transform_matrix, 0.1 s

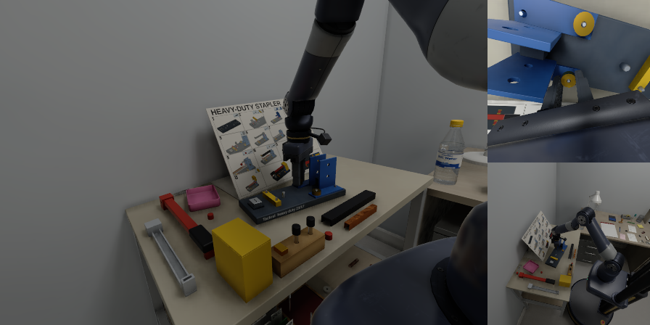R 569 -91 42, 0 0 -100, -56 83 0, 24. Camera 24 268 318, 90 -31 -31, -35 -93 -8
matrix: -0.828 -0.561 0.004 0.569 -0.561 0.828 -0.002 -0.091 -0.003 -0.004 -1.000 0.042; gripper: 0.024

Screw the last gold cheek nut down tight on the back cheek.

matrix: -0.980 -0.200 0.006 0.569 -0.200 0.980 0.004 -0.091 -0.006 0.003 -1.000 0.043; gripper: 0.000
